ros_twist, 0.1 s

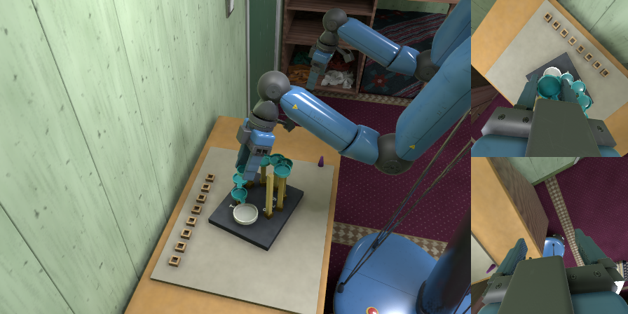R 524 -200 153, 17 0 -98, 0 -100 0, 94. L 510 374 217, 15 39 -91, 72 -67 -17, 44. Camera 175 1003 935, 36 -63 -69, -88 -47 -3

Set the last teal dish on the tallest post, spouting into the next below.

right_twist: {linear: {x: 0.000, y: 0.000, z: 0.000}, angular: {x: 0.00, y: 0.00, z: 0.00}}
right_gripper: {position: 0.094}
left_twist: {linear: {x: -0.125, y: -0.112, z: 0.072}, angular: {x: 0.18, y: 0.13, z: -0.66}}
left_gripper: {position: 0.034}
